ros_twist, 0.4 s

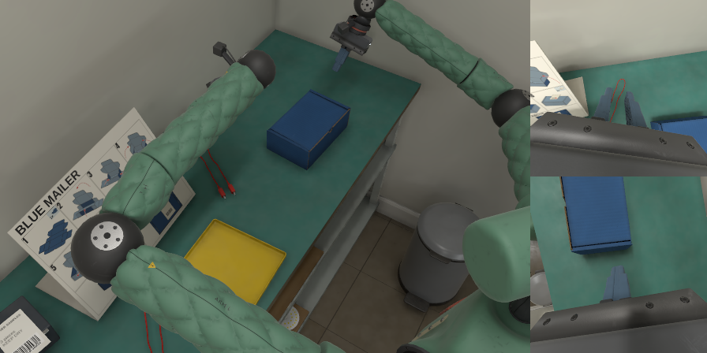R 887 -410 153, 4 42 -91, 92 33 20, 0. L 888 25 268, 66 11 -74, -1 -99 -15, 23. Base. Camera 35 543 1127, 50 -40 -77, -62 -79 1

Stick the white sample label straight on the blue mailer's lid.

right_twist: {linear: {x: 0.032, y: -0.002, z: 0.002}, angular: {x: -0.37, y: 0.36, z: -0.21}}
right_gripper: {position: 0.000}
left_twist: {linear: {x: -0.052, y: 0.233, z: 0.009}, angular: {x: 0.42, y: -0.05, z: -0.23}}
left_gripper: {position: 0.026}
cmd_vel: {linear: {x: 0.000, y: 0.000}, angular: {z: 0.000}}
